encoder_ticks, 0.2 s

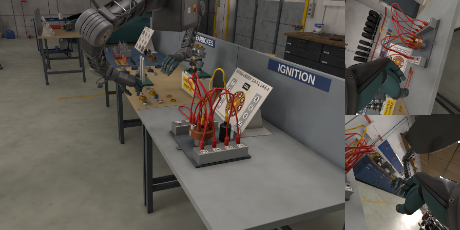R joints -20 79 -72 129 21 33 -29, 65 -113 1064, 28 63 -72, 4 74 67, 28, tips 15 25 125, 21 68 126, 4 68 125, -12 69 122. L joints 36 73 -91 122 -71 62 28, 144 187 1018, -5 -57 -82, 97 16 -17, 25, tips 15 -27 124, 21 -67 126, 4 -67 125, -13 -67 121. Torso joints 604. Base. Camera -459 1467 1500, 27 -88 -39, -95 -30 2
1816,2952,1230,3516,2292,2426,1715,28,15,25,125,21,68,126,4,68,125,-12,69,122,2457,2873,1018,3435,1244,2751,2363,25,15,-27,124,21,-67,126,4,-67,125,-13,-67,121,604,0,0,2048

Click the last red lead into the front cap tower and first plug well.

1748,2941,1228,3487,2404,2435,1650,28,15,25,124,21,69,126,4,68,125,-12,69,122,2428,2807,969,3467,1104,2679,2525,25,15,-27,125,21,-67,126,5,-67,125,-13,-68,121,604,0,0,2048
